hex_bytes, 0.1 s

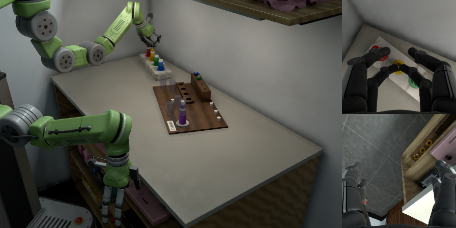R -144 716 723, 0 100 0, 28 0 96, 126, tips 18 -74 147, 18 74 147, -18 74 147, -18 -74 147. L -101 619 1806, 34 80 50, 83 0 -56, 31, tips 18 23 147, 18 -23 146, -18 -10 146, -18 10 146. Base. Camera 1556, 0 51 86, 100 1 0

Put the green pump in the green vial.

80080080080080080000080080080080080080080080080080080080083D82B7A4800800800C1880080080080080080080074F8018008B0800800800800
